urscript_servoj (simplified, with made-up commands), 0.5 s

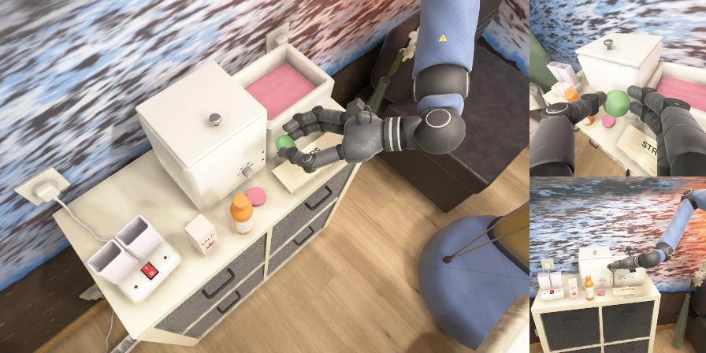R joints 35 87 -75 129 29 -88 -169, 600 -680 203, 53 -72 -44, -84 -52 -16, 35, tips 0 -30 177, 15 25 177, -15 31 179. Torso joints 753. Camera 901 -438 802, -31 -33 -89, -75 66 2
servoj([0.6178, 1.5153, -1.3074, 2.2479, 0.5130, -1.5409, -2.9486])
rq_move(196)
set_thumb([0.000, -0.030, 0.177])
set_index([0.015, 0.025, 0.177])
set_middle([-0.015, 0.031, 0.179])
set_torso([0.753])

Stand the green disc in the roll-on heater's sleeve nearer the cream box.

servoj([0.8469, 1.2701, -1.2938, 2.0062, 0.1795, -1.7499, -2.8718])
rq_move(221)
set_thumb([0.000, -0.025, 0.176])
set_index([0.015, 0.024, 0.177])
set_middle([-0.015, 0.023, 0.177])
set_torso([0.755])
